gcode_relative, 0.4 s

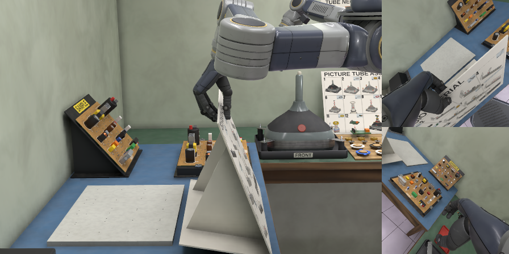R 405 -619 280, 0 0 -100, 89 46 0, 47, tips 15 15 124, 24 78 126, 6 77 125, -10 40 66, -21 39 59. L 401 116 262, -33 -12 -94, -94 -8 34, 0, tips 16 -39 124, 21 -52 125, 4 -50 124, -12 -48 121, -28 -50 109. Base. Camera 91 1351 531, 29 -93 -22, -96 -29 -3

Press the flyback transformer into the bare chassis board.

T1 G91 G1 X0.0 Y0.0 Z0.0 A0.0 B0.0 C0.0 S47.5
T2 G91 G1 X29.2 Y7.5 Z-19.3 A-1.5 B6.6 C-0.2 S0.0
